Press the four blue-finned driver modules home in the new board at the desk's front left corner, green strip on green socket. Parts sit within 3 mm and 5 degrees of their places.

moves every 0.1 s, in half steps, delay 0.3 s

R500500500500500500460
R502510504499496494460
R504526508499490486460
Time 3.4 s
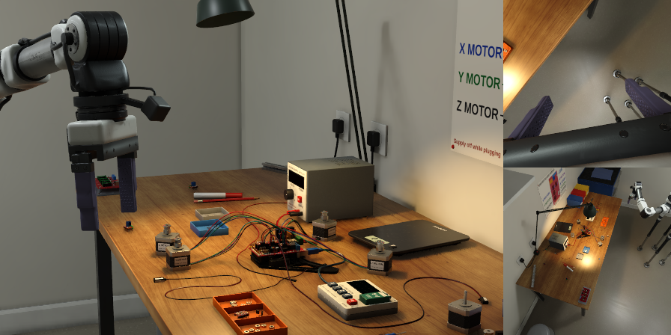C513 R456582507505600492475493404110e391546575

R509548515499482476500
R514566521498476467460
R517584527500470459460e433560525
R517596530501466452460
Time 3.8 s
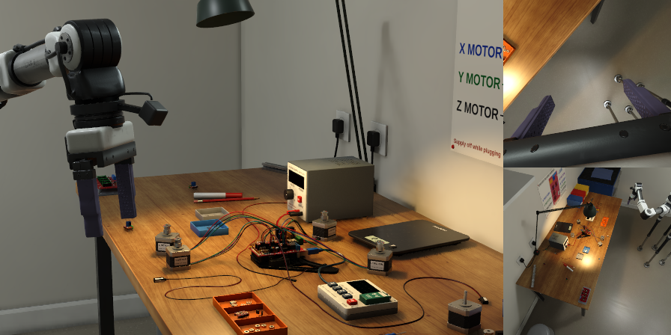C513 R457587509515599492481495402090e386550577

R515596525505466450473
R512588523507468454500
R509570518508474462500
R507554513507480472500
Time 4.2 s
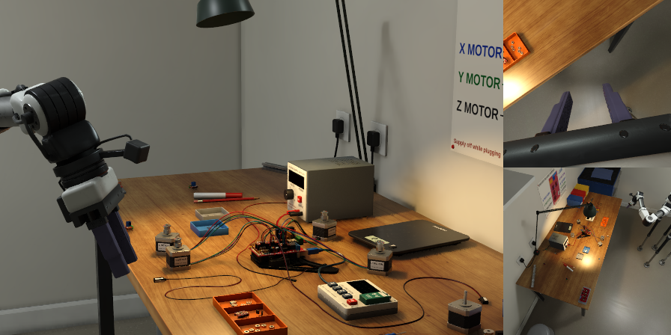C513 R460606515546589499502498400034e373564582

R504534508504486483500
hold
hold
hold
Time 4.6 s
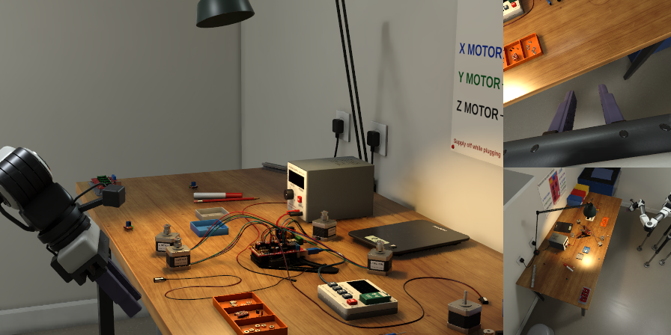C513 R462617517562577510516500401034e367575581

hold
B502501501
B507504504
B514509508
B521515512
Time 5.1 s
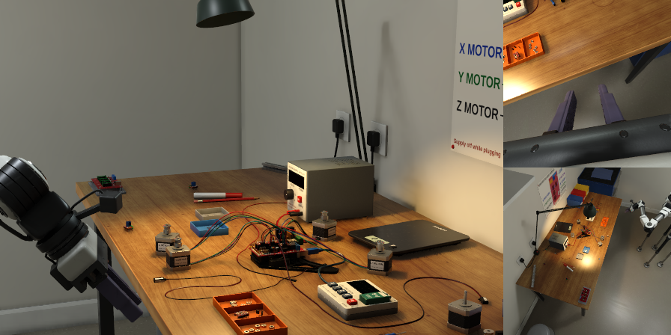C513 R462617518563577511517500402034e367576581

B528520516
B535524519
B541527523
B546531526
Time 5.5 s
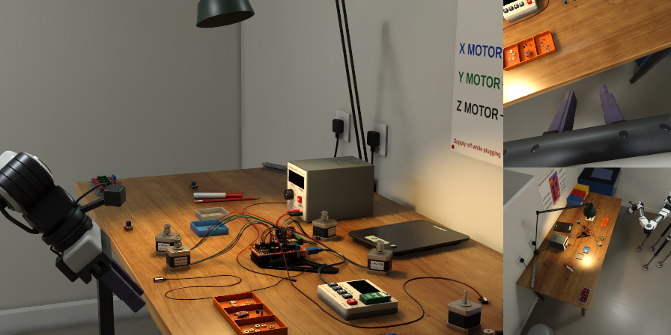C513 R461617531563577513520500402034e365576592

B550535529
R500500500 B554538531
B557540533
B560542534
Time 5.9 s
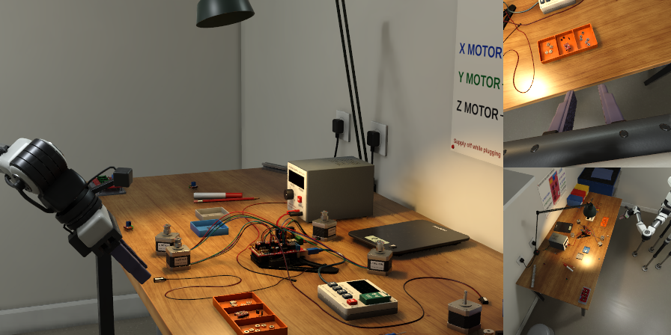C513 R458617563561577517527500404034e358576617

B561543535
B562543535
B562543535
B561542534
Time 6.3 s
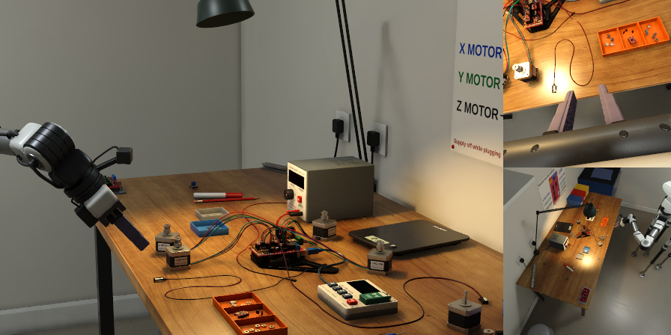C513 R451618606559577523536500407034e345576650

B559541534
B556539532
B553537530
B548534528
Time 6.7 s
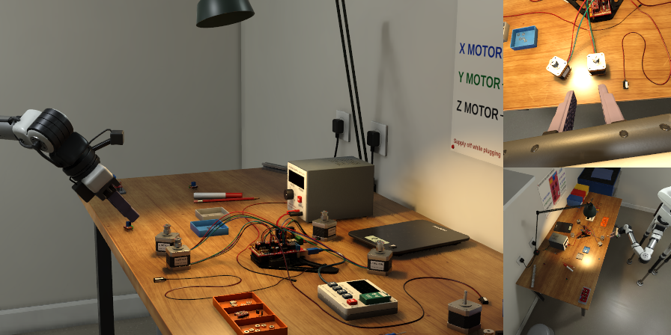C513 R439618649557577529545500411034e330576682

B544530525
B538526522
B532522518
B526518515
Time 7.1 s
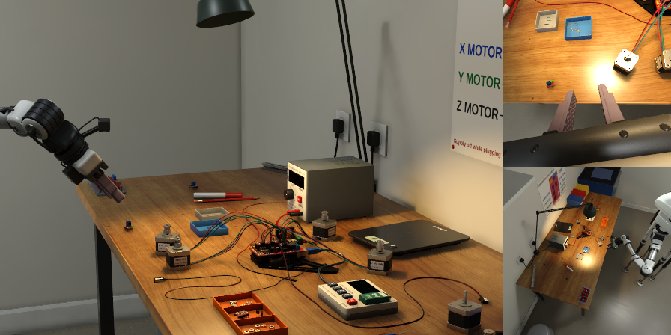C513 R426618683554577533552500415034e314576708

B519513511
B512507506
hold
hold
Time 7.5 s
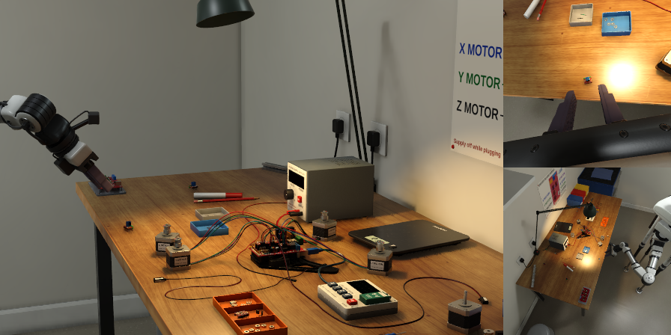C513 R417618702553577536556500417034e305576721

hold
hold
hold
R515520504500502500500
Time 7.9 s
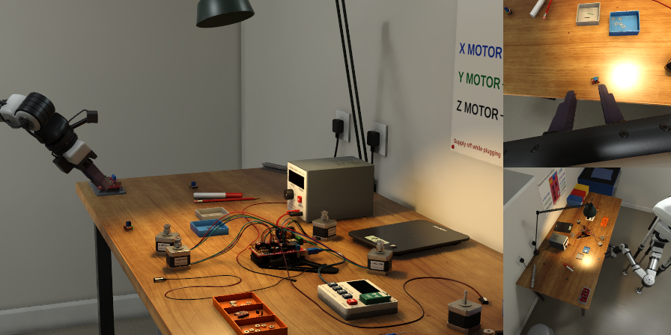C513 R417617703553577536556500417034e305576722

R531538510
R540550514500504500500
R540550514500504500500
R537548512500504500500
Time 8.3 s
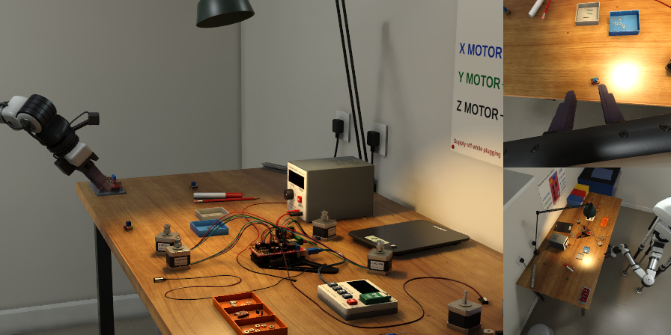C513 R420621704553577535556500417034e307578722

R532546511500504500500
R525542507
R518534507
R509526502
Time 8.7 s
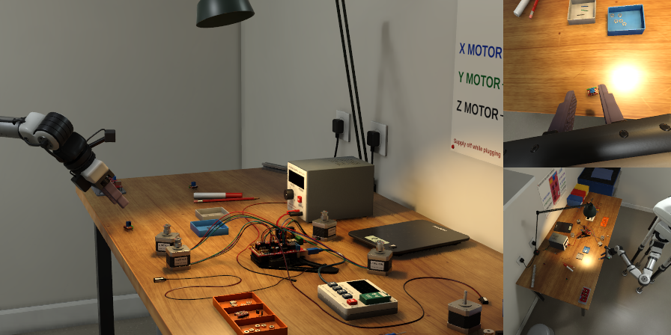C513 R427631707554577534553500415034e312582722

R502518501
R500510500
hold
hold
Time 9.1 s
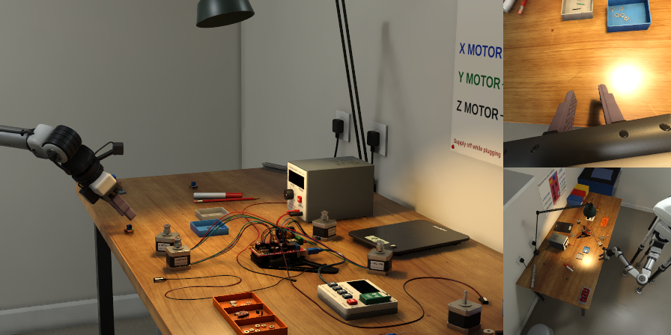C513 R430637707554577534553500415034e314585722

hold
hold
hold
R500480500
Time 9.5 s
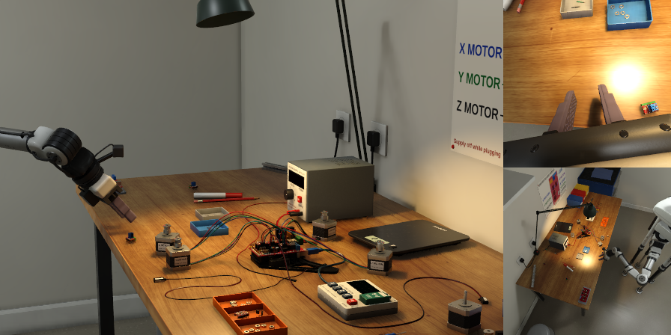C513 R430638707554577534553500415034e314585722

R498460496
R496440476500498500500
R496436451
R494454418500496500500e546504504
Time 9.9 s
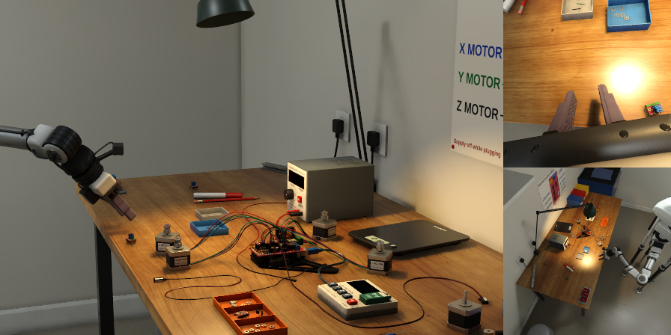C513 R430634707554577534553500415034e314583722

R492482396500494500500
R492506396500494500500
R492518411
R495526437500498500500
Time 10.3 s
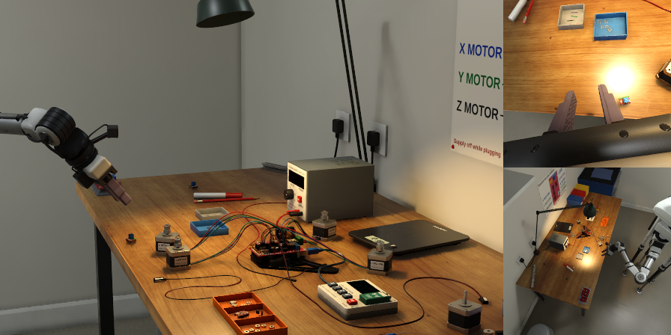C513 R428625692553577535555500417034e322583723

R496526458500498500500
R498518480
hold
hold
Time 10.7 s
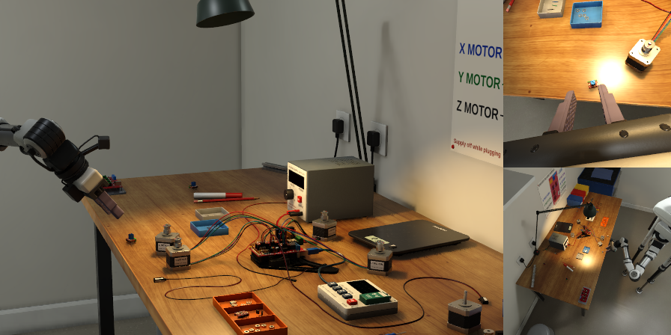C513 R427629678553577536557500418034e333588722

hold
R515510510
R529522518
R535528523500502500500
R534528522
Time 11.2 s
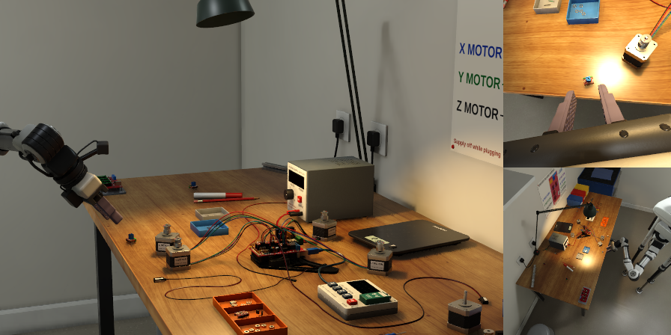C513 R427630677553577536557500418034e333589721

R527528517500502500500
R520530514
R511526506
R503518503
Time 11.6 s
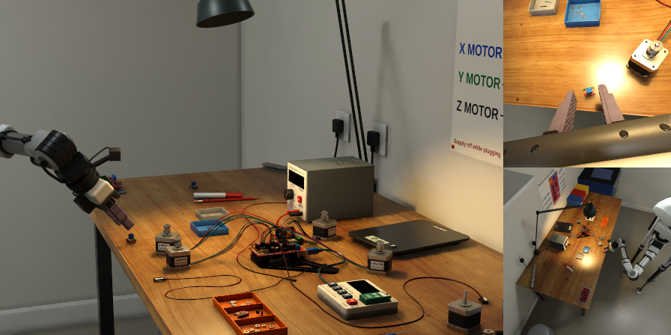C513 R434635682553577536557500418034e335590721

R500510500
hold
hold
hold
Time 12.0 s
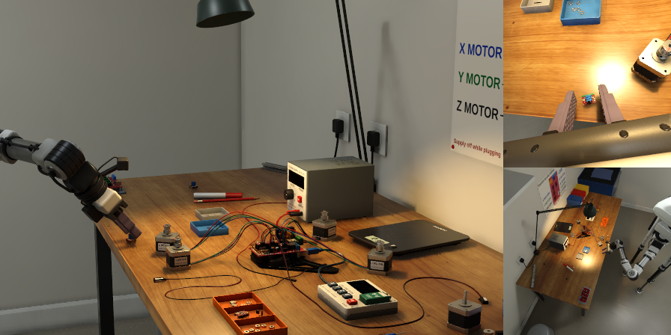C513 R436640683553577536556500417034e335591720

hold
R500500500500500500466
hold
hold
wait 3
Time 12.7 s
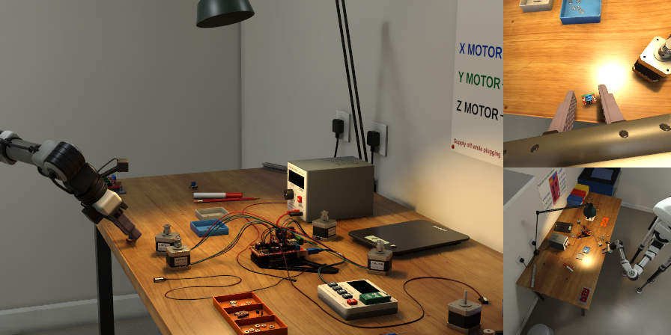C513 R436640683553577536556500417026e335591720

hold
hold
R500480500500498500500
R499456504499492502500
R493428518499484502500
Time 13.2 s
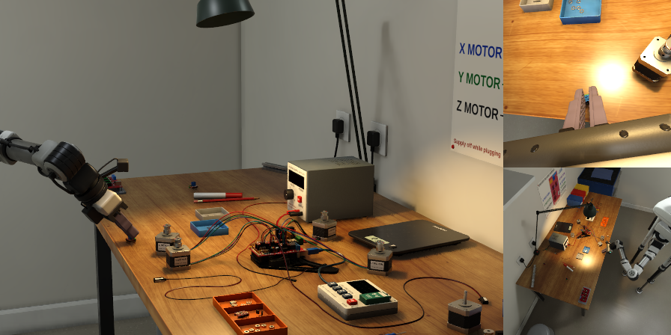C513 R436640683553577536556500417008e335591720

R487414538499474502500e508480506
R478422572499468502500e485480509
R468442603500464503500
R461466623500462503500
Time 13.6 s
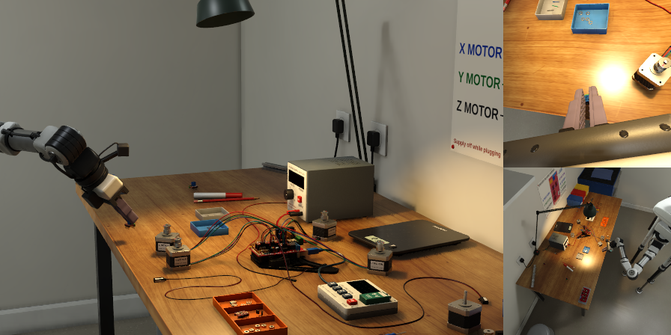C513 R435628687548578540564500424008e337588722

R459484629500462500500
R460496632500464500500
R460500632500464500500
R458500631500462500500
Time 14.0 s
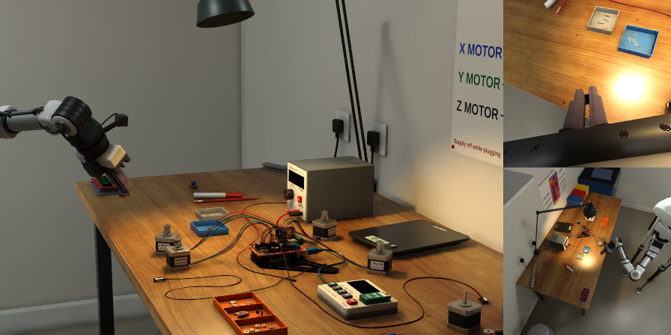C513 R428619710535579551582500443008e328584723

R458500631501462498500
R459500629503464500500
R459500629502464501500
R459500629502462501500
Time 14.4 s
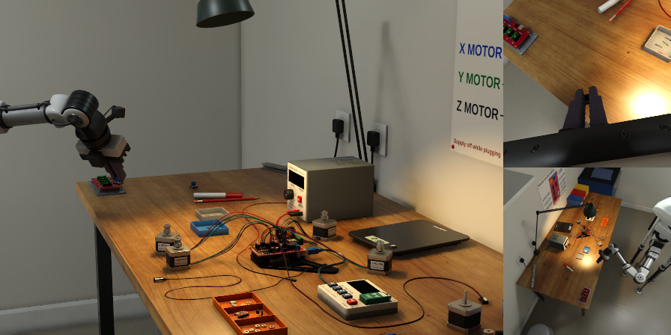C513 R420619737521579558594500466008e319583723

R458498631503462500500
R459500629503464500500
R459500629503464500500
R460506625503464500500
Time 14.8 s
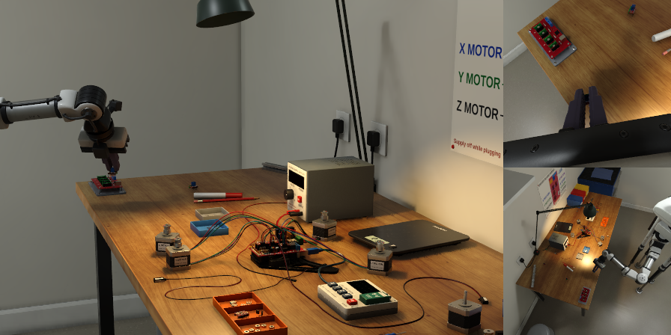C513 R411619764505578562600501492008e318581723

R461512621503464500500
R468528603503468500500
R477542579503474500500
R489550542503482500500
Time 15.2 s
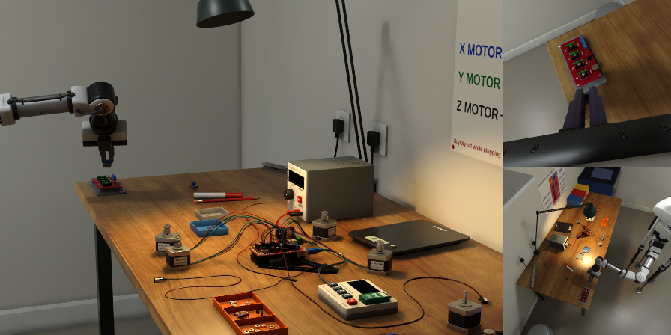C513 R403621790489578562598501518008e324579724

R497546516500486500500
R502528501
R501510498500498500500
R501500498
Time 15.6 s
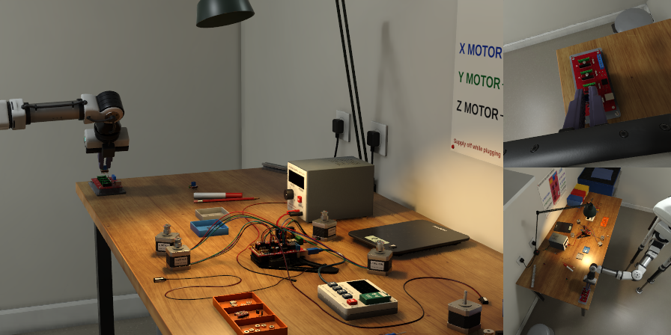C513 R399630801479577560595500532008e331582724

hold
hold
hold
hold
R501500498
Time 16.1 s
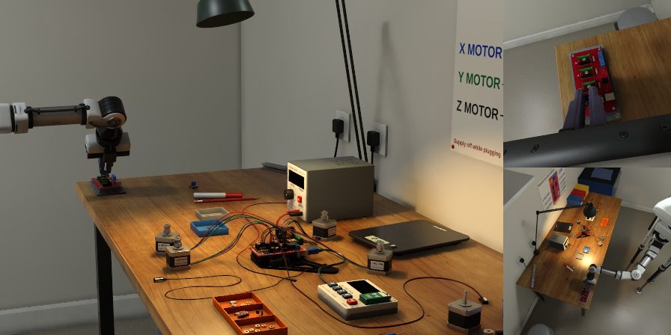C513 R400631800479577560594500533008e332582724

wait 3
R503508500
R506514499
R504514501
R502510501
R500508500
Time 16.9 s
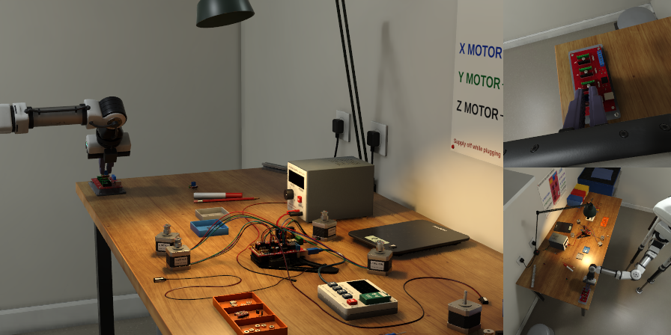C513 R400632800479577560594500533008e332583723

R501508498
R500508500
R500508500
R500506500
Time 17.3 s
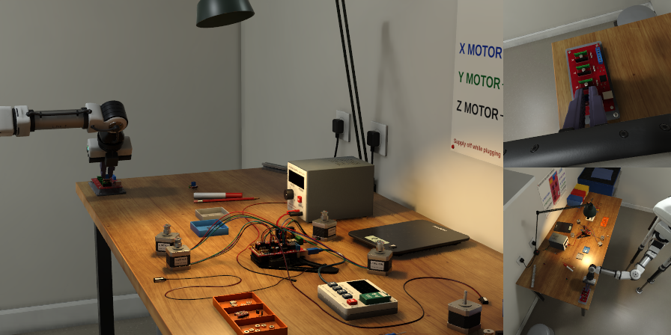C513 R401634800479577560594500533008e333584723

hold
hold
R500506500
R500512500
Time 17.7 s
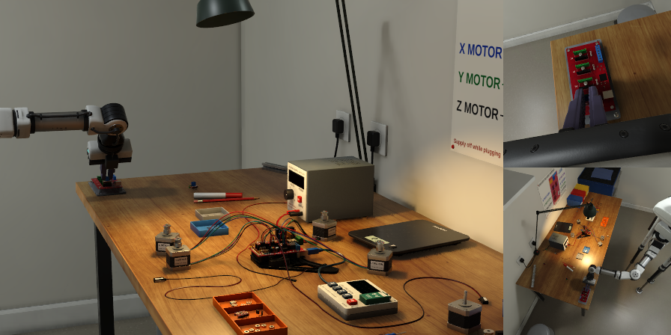C513 R401635800479577560594500533008e333584723

R500516500
R500520500
R500522500
hold
R500520500
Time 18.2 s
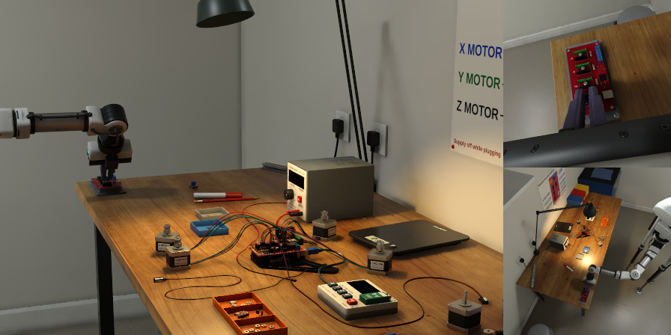C513 R401635800479577561594500533008e333585723

R500516500
R500510500
R500502500
R500500500
hold
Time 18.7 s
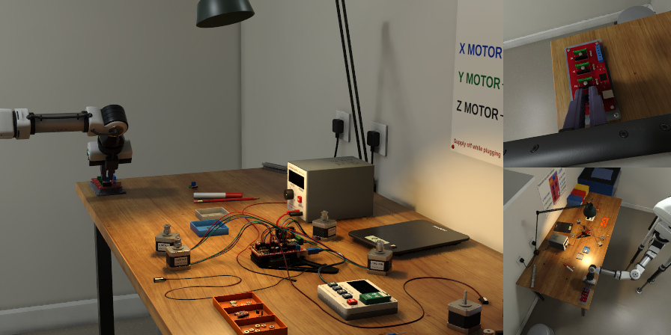C513 R401635800478577561594500533008e333585723

hold
R500498500
R500496500e497490503
hold
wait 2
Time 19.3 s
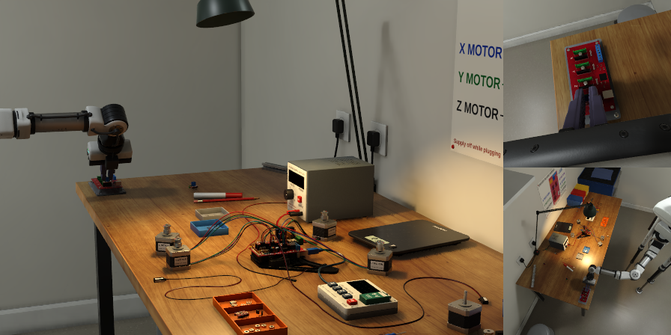C513 R401635800479577560594500533008e333584723

R500498500501500498512
hold
hold
hold
hold
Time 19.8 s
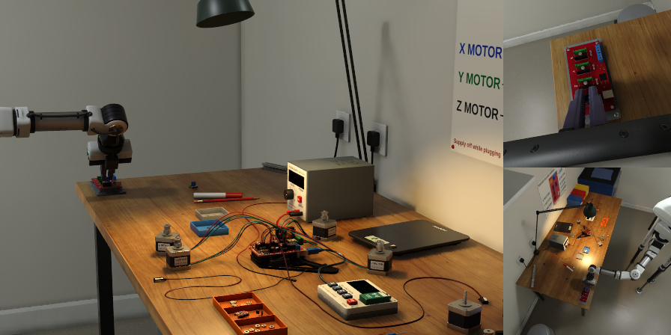C513 R401635800479577560594500533008e332584723

hold
hold
hold
R500484500
R500468500500502500500
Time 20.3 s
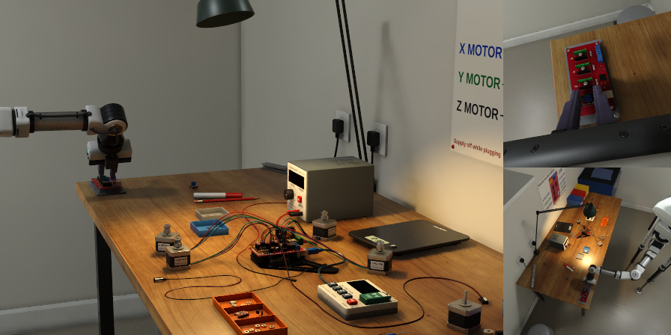C513 R401635800479577560594500533020e332584723

R498462499502512501500
R494470498502522501500
R485470496500534500500
R474468494500544500500
R460468488502554501500
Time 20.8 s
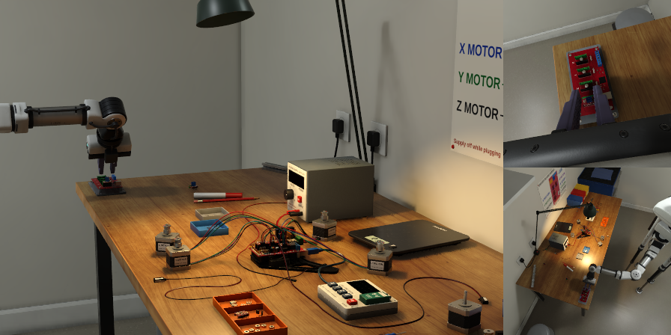C513 R401629800482577562596500528020e328581724

R450474485500560500500
R444480483501562498500
R443486482501562498500e382490461
R448490481500556500500
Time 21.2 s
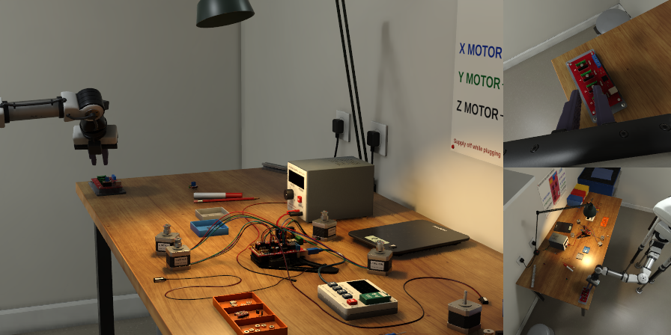C513 R395623798502576565600500496020e307580722

R453492485500550500500
R465498489500538500500
R472500493500528500500
R487500494498516499500
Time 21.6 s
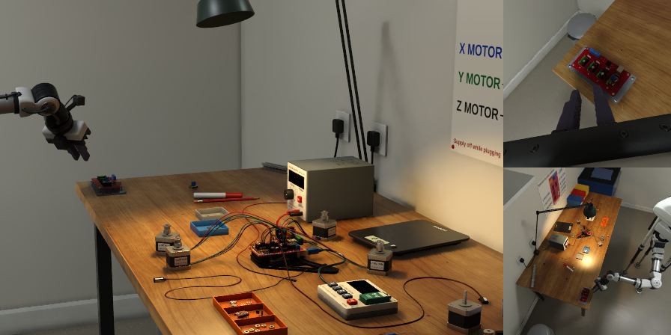C513 R384620795528576559590500456020e286578714

hold
hold
hold
hold
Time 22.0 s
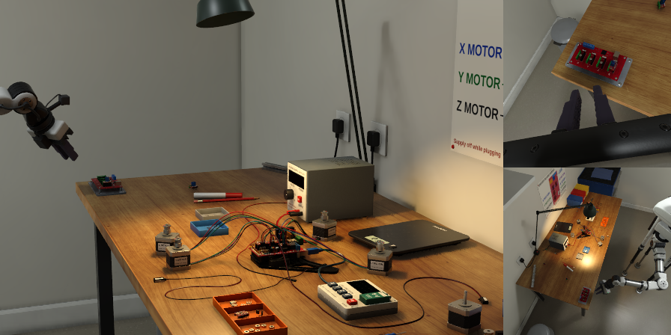C513 R379620793538576553581500441020e281578711

hold
B502502497
B506505493
B511510488
B516514483
B521518477
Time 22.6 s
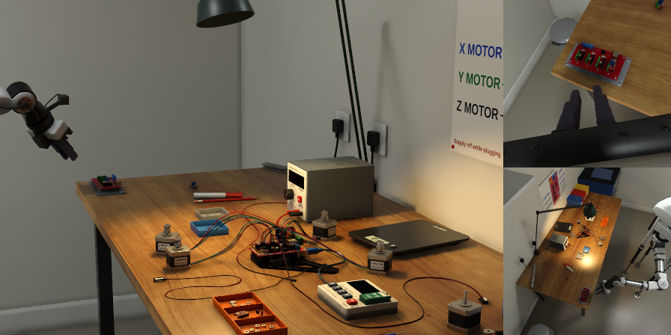C513 R380620793538576552581500441020e282578713

B525522472
B529526467
B533529463
B537531459
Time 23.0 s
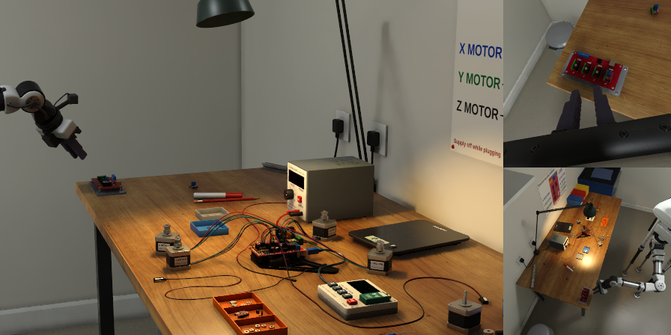C513 R388620798541576550578500437020e286578724

B541534456
B544537453
B547539450
B549541447
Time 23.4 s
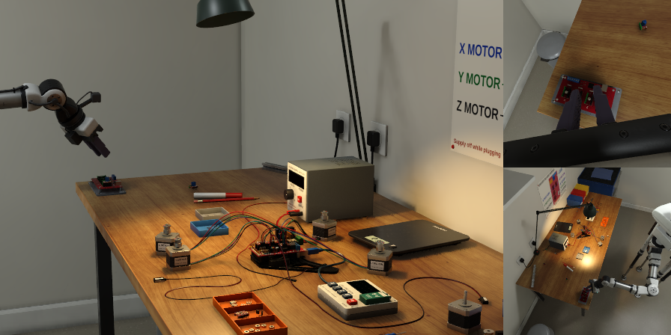C513 R404620805546576546570500429020e296578744

B551542445
B552543443
R500500500 B553543442
B554544441
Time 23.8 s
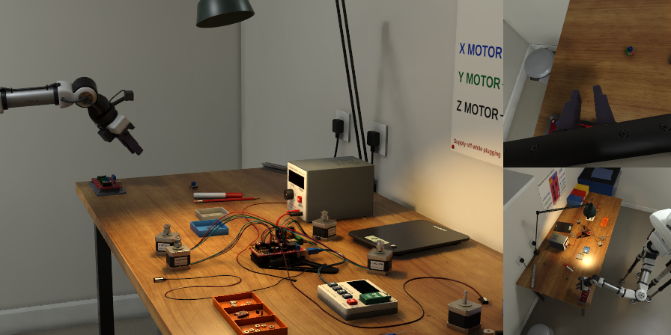C513 R427620813552576538559500419020e312578768

B555545442
B554545442
B553543443
B551542444
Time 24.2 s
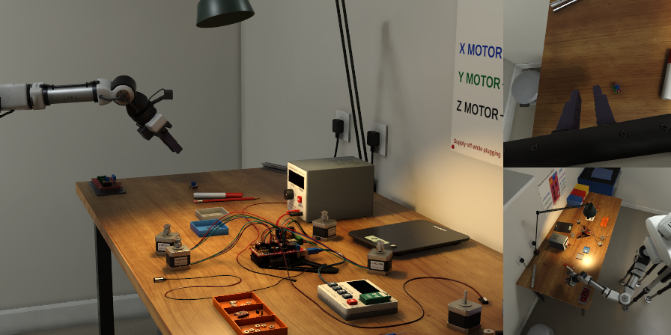C513 R455620817558576529545500411020e334578792

B550541446
B547540448
B545538451
B542535455
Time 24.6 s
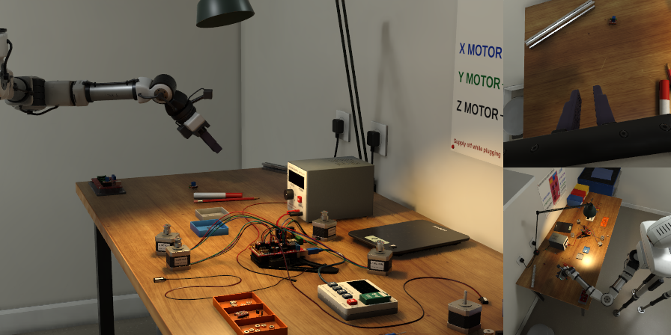C513 R483620817562576519530500405020e359578811

B539532458
B534529462
B530526466
B526523471
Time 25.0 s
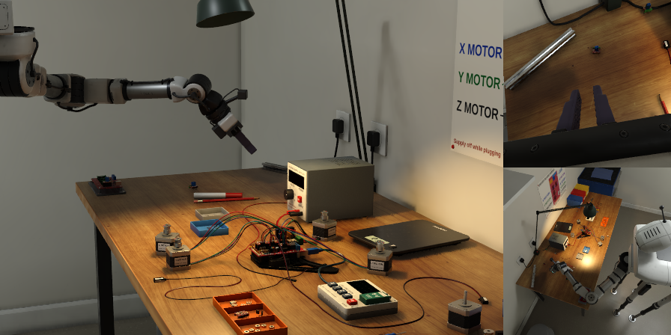C513 R506620813564576511517500401020e381578824

B522520476
B518516481
B513511486
B508507491
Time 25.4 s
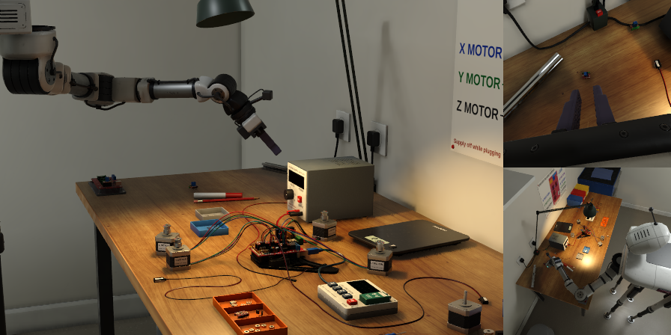C513 R521620808565576505508500400020e397578831

B503503496
hold
hold
R511520506500502500514
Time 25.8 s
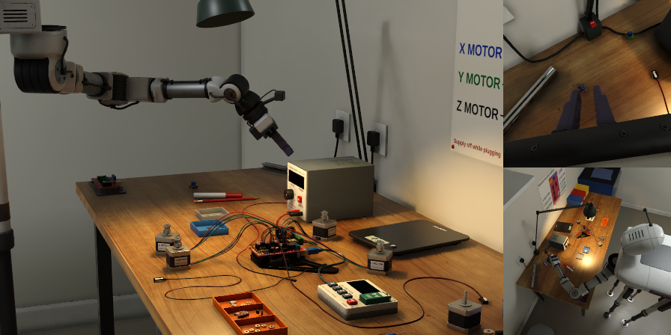C513 R527620806565576502504500400020e402578833

R520540514500504500500
R527550517500504500500
R529548516500504500500
R526548516500504500500
